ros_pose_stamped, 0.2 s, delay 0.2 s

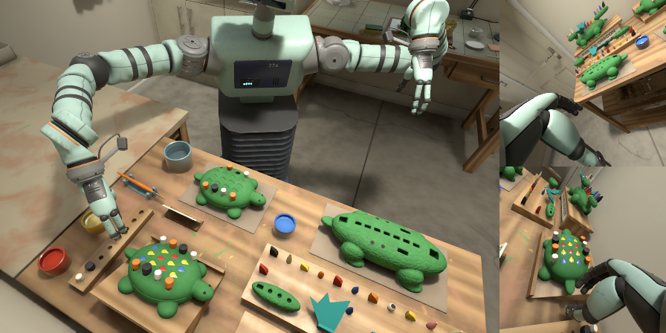R 684 -356 111, 4 3 -100, 93 37 5, 26, tips 13 20 105, 20 59 106, 5 59 106. L 411 358 207, 0 0 -100, -100 0 0, 81, tips 13 10 103, 18 -89 104, 3 -90 105. Base. Camera 1004 -112 632, -67 6 -74, 7 100 2
right_pose: {position: {x: 0.6838, y: -0.3558, z: 0.1115}, orientation: {x: 0.560, y: 0.828, z: 0.024, w: 0.009}}
right_gripper: {position: 0.0262}
right_thumb: {thumb_x: 0.0127, thumb_y: 0.0201, thumb_z: 0.1047}
right_index: {index_x: 0.0197, index_y: 0.0588, index_z: 0.1058}
right_middle: {middle_x: 0.0054, middle_y: 0.0589, middle_z: 0.1056}
left_pose: {position: {x: 0.4106, y: 0.3579, z: 0.2070}, orientation: {x: 0.707, y: -0.707, z: -0.001, w: 0.000}}
left_gripper: {position: 0.0806}
left_thumb: {thumb_x: 0.0128, thumb_y: 0.0103, thumb_z: 0.1033}
left_index: {index_x: 0.0178, index_y: -0.0890, index_z: 0.1043}
left_middle: {middle_x: 0.0034, middle_y: -0.0895, middle_z: 0.1053}
base: {forward: 0.0000, left: 0.0000, turn_left: 0.000}

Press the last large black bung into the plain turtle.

right_pose: {position: {x: 0.7281, y: -0.4251, z: 0.0768}, orientation: {x: 0.509, y: 0.860, z: 0.028, w: 0.017}}
right_gripper: {position: 0.0264}
right_thumb: {thumb_x: 0.0128, thumb_y: 0.0199, thumb_z: 0.1047}
right_index: {index_x: 0.0196, index_y: 0.0594, index_z: 0.1056}
right_middle: {middle_x: 0.0051, middle_y: 0.0589, middle_z: 0.1057}
left_pose: {position: {x: 0.4108, y: 0.3579, z: 0.2067}, orientation: {x: 0.707, y: -0.707, z: -0.001, w: 0.001}}
base: {forward: 0.0000, left: 0.0001, turn_left: 0.000}
